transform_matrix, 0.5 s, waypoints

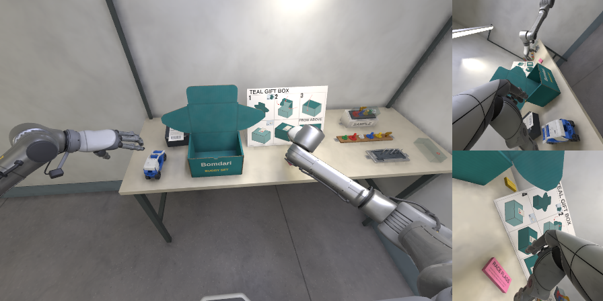R 704 -383 945, 15 -50 -85, 97 22 5, 86, tips 11 2 135, 25 100 138, 6 107 136, -11 109 131. L 611 320 1060, 45 -7 -89, -24 95 -20, 104, tips 9 10 133, 25 -112 135, 6 -113 135, -11 -113 131. Base. Head -5 46. Camera 136 -6 1539, 69 -6 -72, -8 -100 0
right matrix: -0.163 0.975 0.154 0.704 0.839 0.219 -0.498 -0.383 -0.519 0.048 -0.853 0.945; gripper: 0.086; thumb: 0.011 0.002 0.135; index: 0.025 0.100 0.138; middle: 0.006 0.107 0.136; ring: -0.011 0.109 0.131
left matrix: -0.857 -0.244 0.454 0.611 -0.305 0.950 -0.066 0.320 -0.415 -0.195 -0.889 1.060; gripper: 0.104; thumb: 0.009 0.010 0.133; index: 0.025 -0.112 0.135; middle: 0.006 -0.113 0.135; ring: -0.011 -0.113 0.131
base: 0.000 0.000 0.000
head: -0.079 0.805

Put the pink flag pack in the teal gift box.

right matrix: -0.161 0.976 0.150 0.712 0.826 0.216 -0.521 -0.394 -0.541 0.040 -0.840 0.915; gripper: 0.097; thumb: 0.010 -0.006 0.133; index: 0.025 0.109 0.135; middle: 0.006 0.109 0.135
left matrix: -0.857 -0.245 0.454 0.611 -0.307 0.949 -0.067 0.320 -0.415 -0.197 -0.889 1.060
head: -0.080 0.803
